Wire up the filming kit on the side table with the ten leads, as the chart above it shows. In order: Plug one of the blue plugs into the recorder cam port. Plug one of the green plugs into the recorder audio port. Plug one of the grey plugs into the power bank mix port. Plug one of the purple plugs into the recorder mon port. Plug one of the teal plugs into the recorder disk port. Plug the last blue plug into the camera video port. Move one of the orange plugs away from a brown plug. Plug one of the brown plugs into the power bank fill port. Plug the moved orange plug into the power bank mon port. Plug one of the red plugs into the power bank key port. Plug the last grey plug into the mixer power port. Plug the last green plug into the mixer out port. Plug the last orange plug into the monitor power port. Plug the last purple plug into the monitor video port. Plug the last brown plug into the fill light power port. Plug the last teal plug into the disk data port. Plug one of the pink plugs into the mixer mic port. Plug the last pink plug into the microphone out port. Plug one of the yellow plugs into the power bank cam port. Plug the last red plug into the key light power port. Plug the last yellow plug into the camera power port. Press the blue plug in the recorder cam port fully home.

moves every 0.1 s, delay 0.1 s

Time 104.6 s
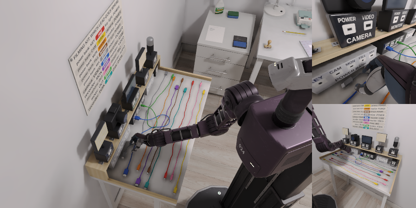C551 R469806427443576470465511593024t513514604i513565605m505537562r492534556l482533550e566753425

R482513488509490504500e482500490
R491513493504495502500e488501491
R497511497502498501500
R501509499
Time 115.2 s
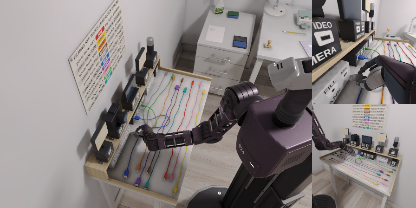C551 R477804448439577521530498595004t514526605i522548606m505537553r492534548l482532546e561754418

hold
R499500499498504500500
R498501499495508501500
R496502499492514502500
R496502500489517503500
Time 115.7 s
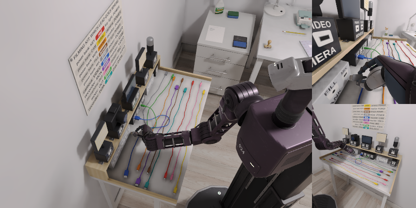C551 R476804448440577522537503593004t514526605i522548606m505537553r492534548l482532546e558753415

R495501499489517503500
R496501499491514502500
R496501500495509501500
R496500501498504501500
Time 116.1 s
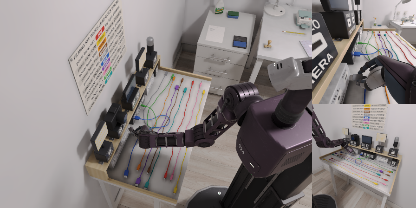C551 R474805449443578524556516581004t514526605i522548606m505537553r492534548l482532546e551752412

hold
hold
hold
hold
hold
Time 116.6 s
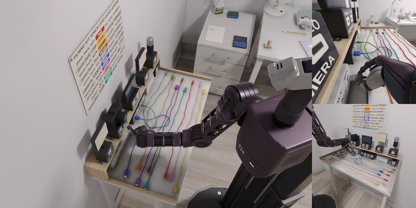C551 R473805449443578524558518580004t514526605i522548606m505537553r492534548l482532546e550752412

R499500500497502501500
R498500500495503503500
R497499501
R497499500
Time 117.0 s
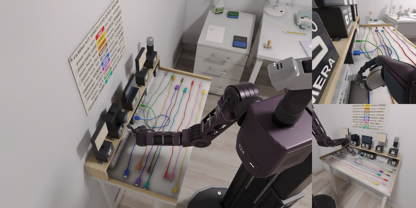C551 R473805449441578522559523577004t514526605i522548606m505537553r492534548l482532546e549751412

R497499501
R497499501500500500500
R497499501
hold
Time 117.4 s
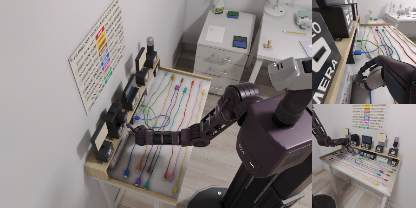C551 R472805450441578522559523577003t514526605i522548606m505537553r492534548l482532546e548751412

hold
hold
R498500500
R497500500
R496499500
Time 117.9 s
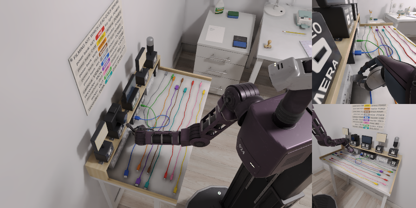C551 R472805450441578522559523577003t513527605i522548606m505537553r492534548l482532546e548751412

R496499500
hold
hold
hold
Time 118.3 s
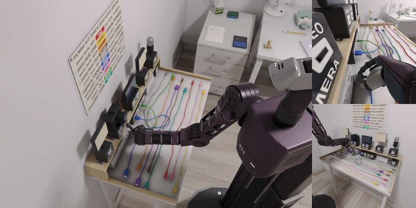C551 R471805450441578522559523577003t513527604i522548606m505537553r492534548l482532546e547751412

Rt501510497i495485493m500500508r500499507l500501504
Rt502520493i494483492m500500506r499500505l500501502
Rt504528488i496476487m500500502r499501501l500501499
Rt505527488m500500497r500500498
R498499498r500500498
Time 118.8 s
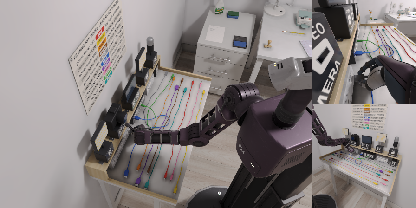C551 R470805450441578522559523577001t506529603i517549606m505537557r491534551l482533546e547750412

R498500498i501474486m500500497r500500498l501501498
Rt509523490i503476488r500500498
R498500499t510526489i504474486m500500498r500501498l500501498
Rm500501498r500501498
